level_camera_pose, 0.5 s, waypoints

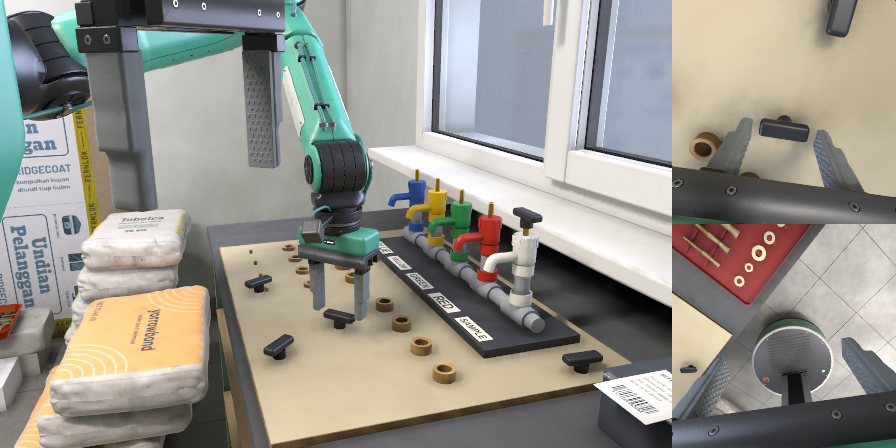R -74 59 327, 0 100 0, -41 0 -91, 110. L -1 356 783, 0 100 1, -85 0 52, 61. Base. Camera 403, 0 28 96, 100 2 0
R481515332500600500459500409110 L500589446500600501415500552061 B500500500

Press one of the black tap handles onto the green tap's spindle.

L500592446500600501415500552021
